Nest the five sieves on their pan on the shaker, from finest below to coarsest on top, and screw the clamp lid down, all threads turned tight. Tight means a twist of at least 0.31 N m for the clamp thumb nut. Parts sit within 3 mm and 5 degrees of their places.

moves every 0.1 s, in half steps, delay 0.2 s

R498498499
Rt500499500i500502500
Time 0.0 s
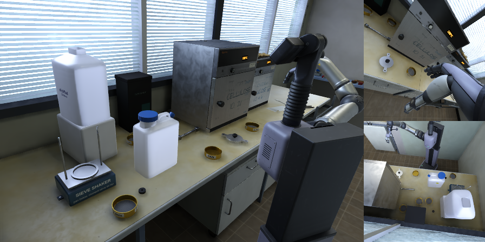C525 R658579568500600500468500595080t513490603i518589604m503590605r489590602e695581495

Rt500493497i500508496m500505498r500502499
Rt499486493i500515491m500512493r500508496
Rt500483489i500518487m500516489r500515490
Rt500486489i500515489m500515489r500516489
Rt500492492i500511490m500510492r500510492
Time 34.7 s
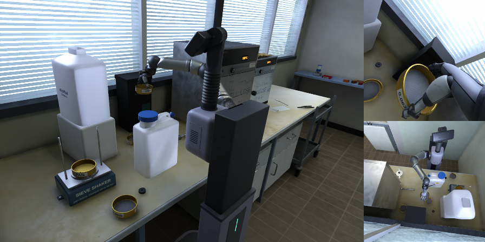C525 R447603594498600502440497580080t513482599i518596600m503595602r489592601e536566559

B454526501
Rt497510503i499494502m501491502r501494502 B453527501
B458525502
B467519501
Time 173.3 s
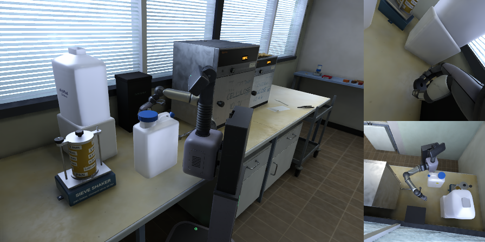C525 R449654593498600499409497460028t513519605i518559606m503559605r489553602e543624596

Ri499496499m500497499
Rt500507499
Rt500506499
hold
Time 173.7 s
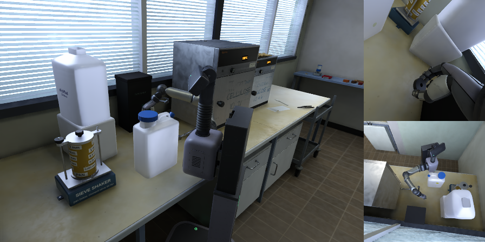C525 R453652593498600499411498454028t513518605i518559605m504559605r489553602e545625596

Rt501507498
R500500498t501508498i500496499
Rt501509498
Rt501513498i500493499m500496499
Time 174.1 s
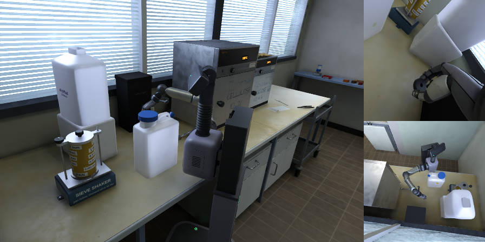C525 R453652593498600499411498454028t513518605i517559605m503559605r489553602e544625596

R500500498t501517496i500490498m500494498
Rt501517496
Rt500514496i499491497
Rt500512497i499493498m500495498
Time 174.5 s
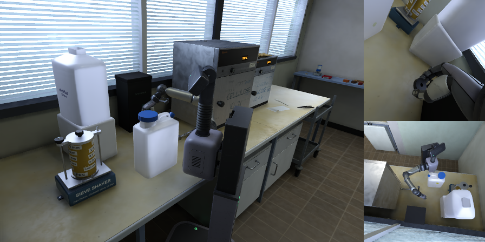C525 R453652593498600499411498454027t513519604i518559606m503559605r489553602e545625596

R500496498t500509499i500495499m500496499
R500486498t500511498i500494499e498490500
R500470498t501513497i500493498e498476500
R500454498t501511498e498462500
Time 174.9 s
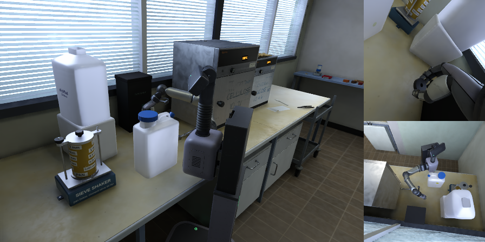C525 R453652593499600499411498454027t513519605i518559605m503559605r489553602e545625596

R500446498t500509498i500495499e498454500
R500444498e498452500
R500450498m501496499e498452500
R500450498e498454500
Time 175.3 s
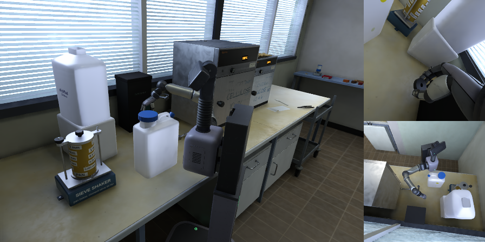C525 R453645593498600499411498454027t513519605i518559605m503559605r489553602e544619596

R500454498e500456500
R500454498e500456500
R500456498e500456500
R500456498e500456500
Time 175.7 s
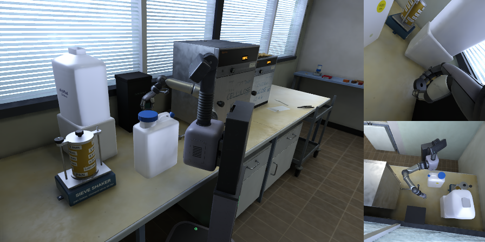C525 R453636593498600499411498454028t513519605i518559605m504559605r489553602e544611596

R500458498e500458502
R500450498e500452500
R500450498e500452500
R500450498t501510498i499494499e500452500
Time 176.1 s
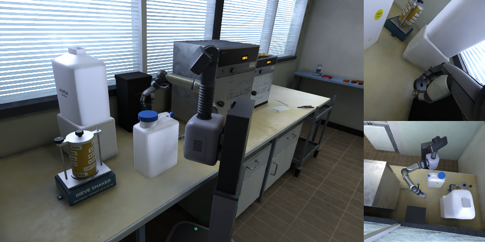C525 R453629593499600499411498454028t513519605i518559605m504559605r489553602e544603596

R500452498e500454500
R500454498e500456500
R500462498e500460502
R500476498t501508499i500495499e502470502
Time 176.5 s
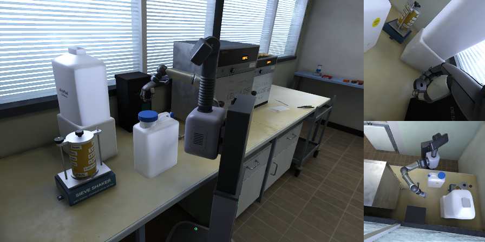C525 R453620593498600499411498454027t513519605i518559605m504559605r489553602e544595596

hold
hold
Rt500507499i499496499m500497499
Rt500506499i499497499m500498499
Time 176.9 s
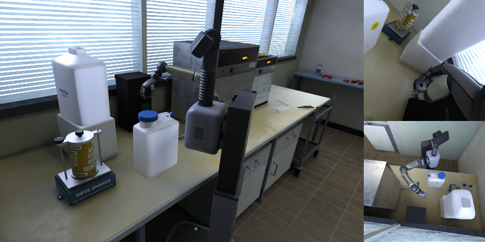C525 R453617593498600499411498454028t513518605i518559605m504559605r489553602e544589596

Rt500505499
hold
Rt500508498i500496499 B499502507
Rt500512497i500494499m500497499 B498507523
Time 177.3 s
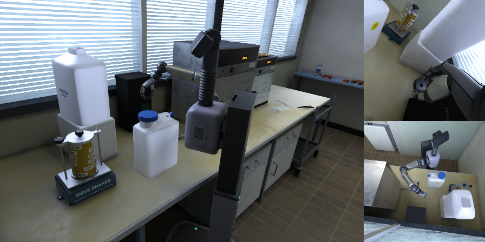C525 R453617593498600499411498454028t513518605i517559605m503559605r489553602e544589596

Rt501515497i500493499m500496499 B497511539
Rt501517496i500490498m500494499 B496513546
Rm500494498 B496512542
Rt501513497i499491498 B498508527
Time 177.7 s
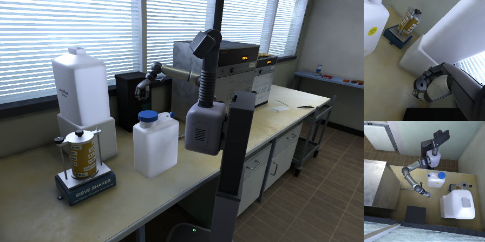C525 R444617583499600499415498447027t513520604i518559605m503559605r489553602e537589594

Rt500510497i499493498m501495498 B499505510
Rt500509498i499494499 B498509501
Rt500508498m500496499 B496519501
Rt500513497i500493498 B495530503
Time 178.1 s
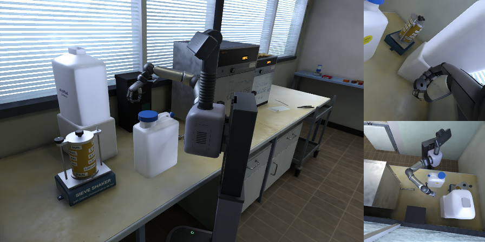C525 R437617572499600498419498442027t513519604i517559605m503559605r489553602e527589589

Rt501514497i500492498m500495499 B493541504
B491550505
Rt501514497 B490556506
B489561507
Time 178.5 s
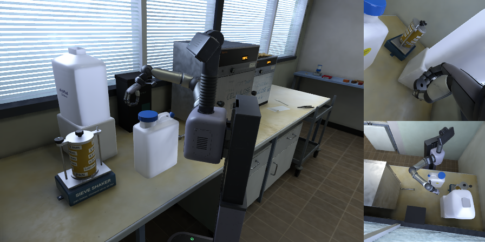C525 R436617557499600498419498441027t513519604i517558605m503559605r489553602e526589577

B488565508
Rt501512497i500493498 B488566508
B488565507
B488563507
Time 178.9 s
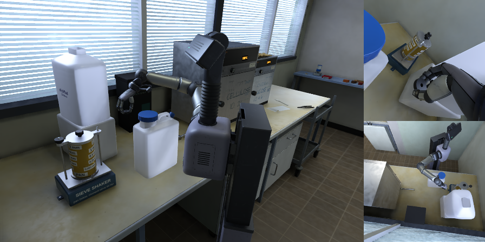C525 R433617527499600498421498439027t513519604i517558605m503559605r489553602e523589550

Rt501513497 B489559506
Rt501515497i499492498 B491552506
Rt501516496i499491498m501494498 B492544505
B494536504
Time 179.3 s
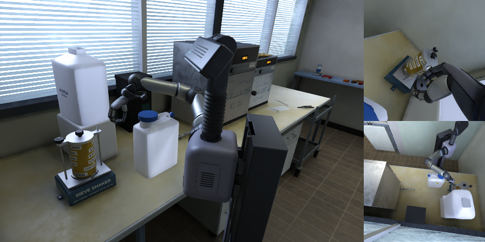C525 R431616498499600499422498438027t513519604i518558605m503559605r489553602e520589522

Rt501515497i500492498 B495526503
Rt501514497 B497515502
Rt501513497m500495498
Rt501512497i499493498
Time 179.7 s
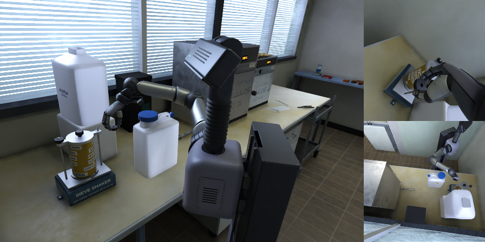C525 R430616482499600499423498437027t513519604i518558605m504559605r489553602e519589505

Rt501511498i499494499
Rt501512498
Rt501514497i500493499
Rt500513497
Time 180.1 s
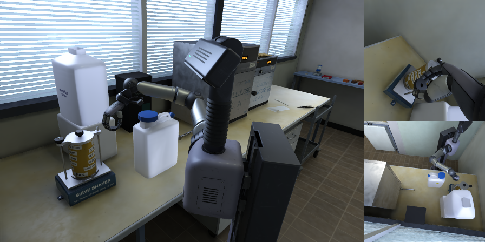C525 R430617483499600498423498437027t513519605i517559605m503559605r489553602e519589504

Rt500511498i500493499
Rt500509498i500494499m500496499
Rt500508499i500495499
Rt500506499i499496499m500497499
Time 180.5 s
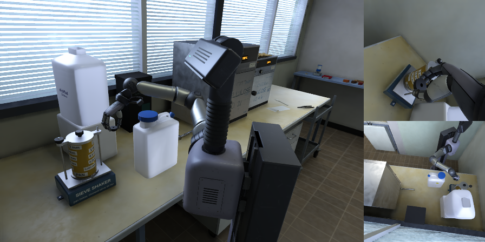C525 R430617482499600498423498437027t513519605i518558606m503559605r489553602e518589504

Rt500506499i499497499
Rt500505499m500498500
hold
R491496502500496500500t500508498
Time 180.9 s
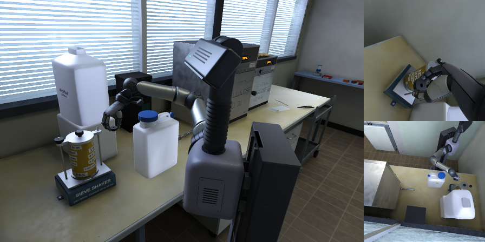C525 R430617482499600498423498437028t513518605i517559605m503559605r489553602e519589504

R480490508502490500500t500510498i500496499m500497499
R459482515502482498500t500510498i500495499
R440476517502474498500t501512498i500493499m501495499
R426474516502472498500t501513497m501495498
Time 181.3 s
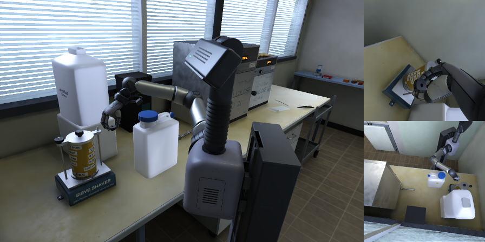C525 R428616483499600499425498434028t513519605i517559605m503559605r489553602e517588503

R420478511502472500500t501512497
R431484507502478500500t501510498i500494498
R450490505502484500500t500508499i500495499m500496499
R471494503500490500500
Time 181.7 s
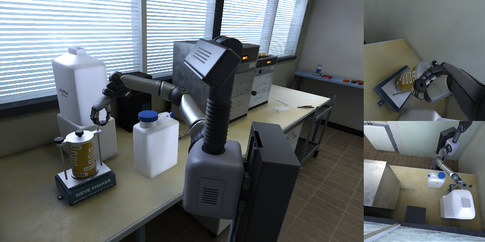C525 R415612486500600500437500423027t513519604i518559606m504559605r489553602e502582497

Rt500510498i499494499
Rt501509498i499495499
Rt501507498i500496499m500497499
Rt501506499i500497499
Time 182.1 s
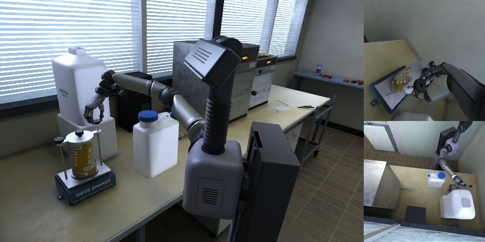C525 R410611487500600499442500419027t513519605i517559605m503559605r489553602e492581491

Rt500507499i500496499
Rt500511498i500494499m500496499
Rt501515496i500492498m500495498
R502496498
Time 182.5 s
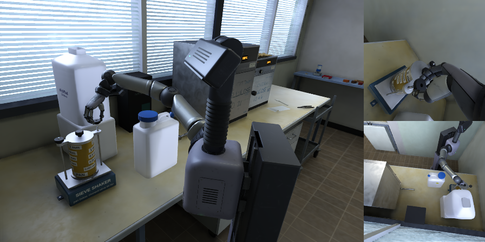C525 R410611487500600499442500419028t513518605i518559605m503559605r489553602e491581491

Rt501513497r500499500
hold
R503498496t501514497i499491498m501494499
hold
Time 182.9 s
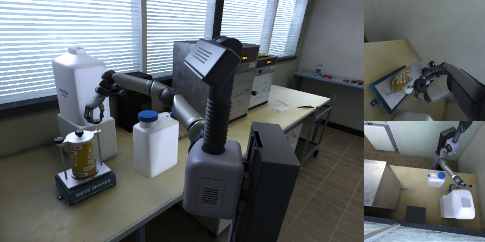C525 R410611487500600499441500419027t513519604i518558605m503559605r489553602e492581491

hold
R503508496
R503518496t501512497i500493498m500495498
R503522496t500510498i500494499
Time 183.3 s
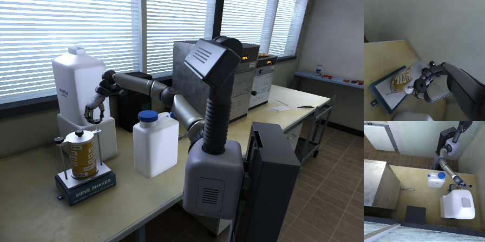C525 R410611487500600499441500419027t513519604i518558605m504559605r489552602e492581491

R503518496t500509498i500495499m500496498
R503514496i499495499m500496499
R501510496
R500508498t501512498i499494499
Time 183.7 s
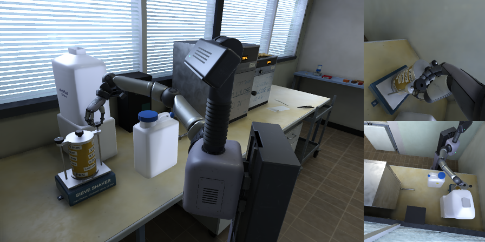C525 R410615487500600499441500419027t513519604i518558605m503559605r489552602e493582492

R500508498t501513498i500493499m501495499
hold
Rt501510498
Rt500508498i499495498m500495498
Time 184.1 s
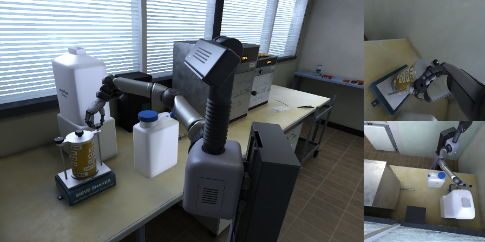C525 R410617487500600499441500419027t513519605i517559606m503559605r489552602e493583493

Rt500506499i499496499m500496499
Rt500505499i500497499m500497499
R502500498t500506499
R502504498502500500500
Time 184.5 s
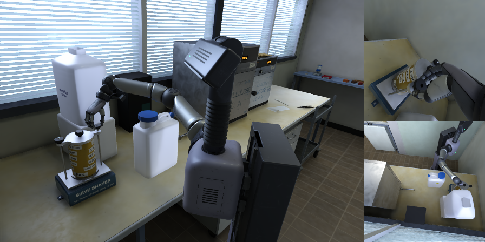C525 R410617487500600499441500419028t513518605i517558605m503559605r489552602e493583493

R502510498t500508498
R503512496t500509498i499496499
R502512498502506500500t501510498i499495499
R500508498502540500500t501512498i500493499m500495499
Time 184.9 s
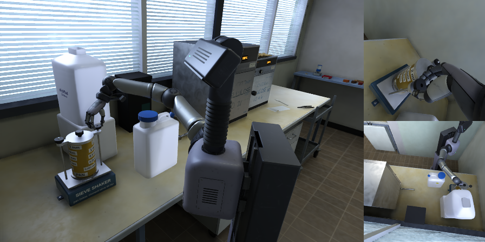C525 R410618487500600500441500419028t513519605i518559605m503559605r489552602e493583493

R500504498500576500500t501515496i500492498m500494498e560492528
R500502498500602502500
R498502498500612502500t501513497
R498502498500616502500t501511498m500495499e546466505
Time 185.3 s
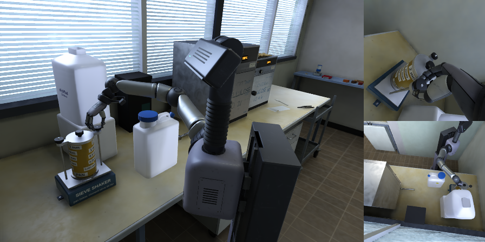C525 R410619487500600501422501438027t513519604i518558605m503559605r489552602e498583496

R498502498500610502500t501513497
R498502498500578502500
hold
R500502500500514500500
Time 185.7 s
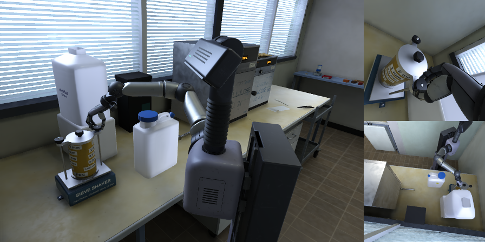C525 R410619486500600501400500499027t512519604i518558605m503559605r489552602e507577497

hold
hold
R500500500t502510498i499494499
R498500500t501503500i500498500m500498500
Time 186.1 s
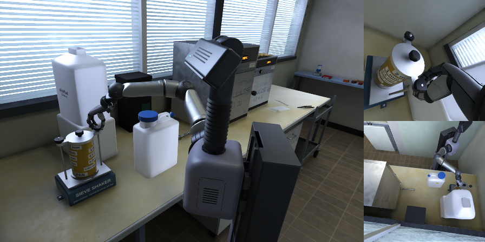C525 R410619486499600500401499510027t512519604i518558605m503559605r489552602e507575496

R485500503t500499500i500501500m500501500r500501500
R471500505t499498500i500502500m500503500r500503500
R467500494t499498500i500504500m500504500r500504500
R469500482t499501499i500505500m500505500r500505500
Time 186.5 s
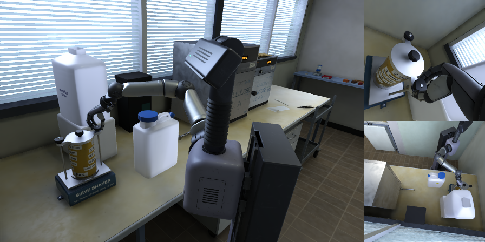C525 R409619487500600500401500510031t513515605i518559605m503559605r489553602e507575496

R468502478t499497499i500512500m500511500r500515501
R463500481
R459500492t502503500r500513500
R460500507t500506500i500503500
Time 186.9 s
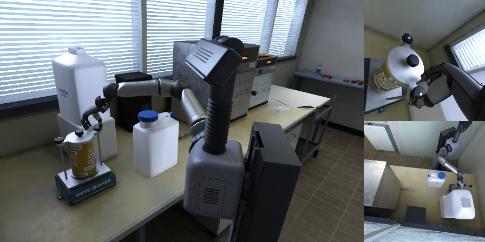C525 R404620485500600501401500511054t512501604i518568605m503569605r489564603e502573493

R469500523t498506500
R482500533t495507500
R497500538t492506500
R511500539t489503500
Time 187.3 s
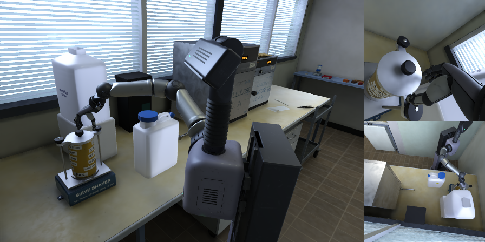C525 R398619485500600500401500511056t520504604i518573605m503572605r489573602e496573490

R525502531t487499500
R535502521t489494500
R540500504t493490500e534510523
R537498487t498490500
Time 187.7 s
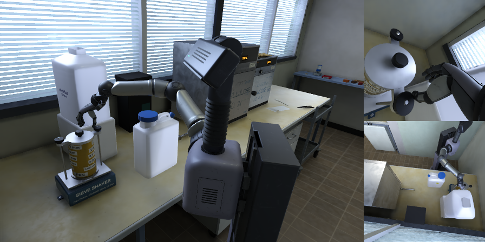C525 R399620491500600500401500511045t511515604i518573605m503572605r489573602e497575491

R527496475t501493500
R516498466t504497500
R505498464t506499500
R493500464t507500500
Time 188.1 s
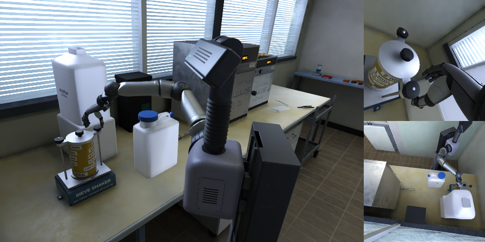C525 R405620490500600501401500510056t506504604i518573605m503572605r489573602e502575494

R479498470t507503501
R468498478t507504501
R461498493t505506501
R462500507t503508500
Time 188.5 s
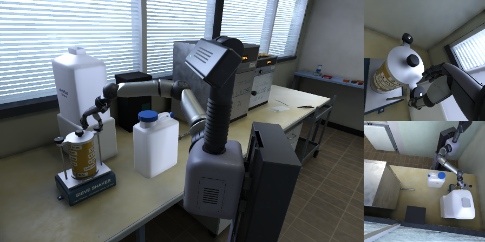C525 R404620485500600501401500510060t512500604i518573605m503572605r489573602e502574493

R472500521t500510500
R482500531t497510500
R497500538t494507500
R509500538t492503500
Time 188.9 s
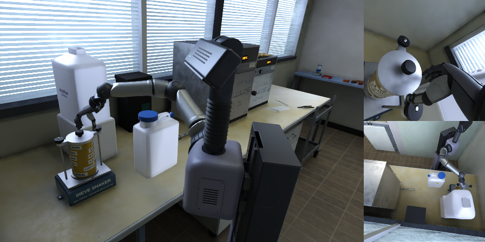C525 R398620485500600500401500510055t521505604i518573605m503572605r489573602e496574490

R525502531t490499500
R535502521t489494500
R540502505t491489500
R539502489t495486501
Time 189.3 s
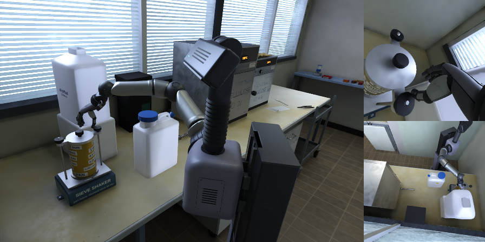C525 R399620491500600500401500511042t515518604i518573605m503572605r489573602e497575491

R529498475t499486500
R518498467t502489500
R503498464t504493500e502498500
R492500466t505497500
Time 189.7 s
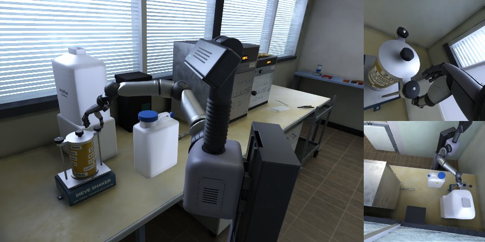C525 R405620490500600501401500510056t506504604i518573605m503572605r489573602e502575494

R479500472t505500500
R471498480t505503501
R465498493t504505501
R464498507t503508501
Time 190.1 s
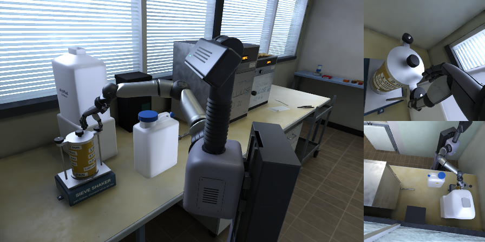C525 R404620485500600501401500510062t511498604i518573605m503572605r489573602e501574493

R470500521t500510501
R482500531t497511501
R497500538t493510500
R511502541t491508500
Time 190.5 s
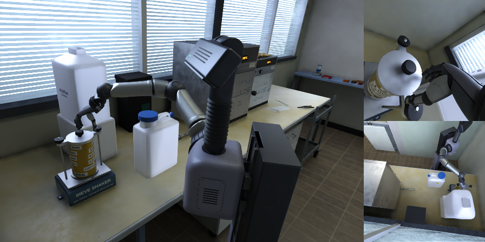C525 R398620485500600500401500510059t521501604i518573605m503572605r489573602e496574491

R524504535
R534504523t487497500
R540504505t488492500
R540502491t492487500
